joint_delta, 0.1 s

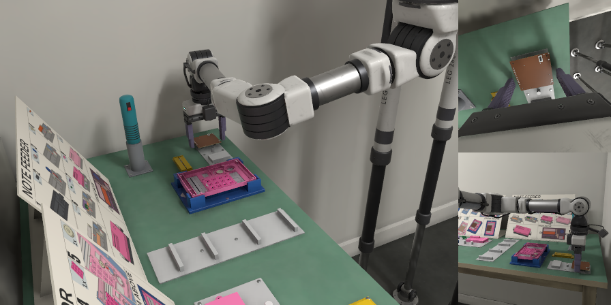R joints 5 78 91 99 102 91 -7, 535 -424 24, 0 0 -100, -99 12 0, 84. Torso joints 643. Base. Camera 1020 557 581, -43 -76 -48, -86 51 -5

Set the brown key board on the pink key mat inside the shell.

R500500500500500500500482 B500500500
